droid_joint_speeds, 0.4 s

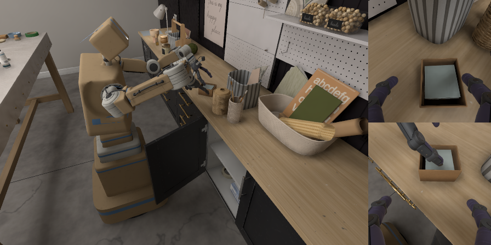R joints 124 20 -110 99 -43 -4 -139, 545 -43 794, 48 44 -76, 67 -74 0, 126, tips 0 -72 146, 0 71 146. L joints 80 -11 11 47 -67 -75 117, 657 46 808, 48 -49 -72, -72 -70 0, 107, tips 0 62 146, 0 -62 147. Torso joints 244. Camera 75 -1112 1428, 26 75 -60, 94 -35 -3

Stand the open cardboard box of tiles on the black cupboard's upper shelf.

[-0.13, -0.04, 0.00, -0.40, 0.30, 0.05, -0.35, 0.00, 0.000, 0.000, 0.000, 0.000, 0.000, 0.000, -0.03, 0.25, 0.28, 0.09, -0.11, 0.33, -0.17, 0.15, 0.000, 0.000, 0.000, 0.000, 0.000, 0.000, 0.000]
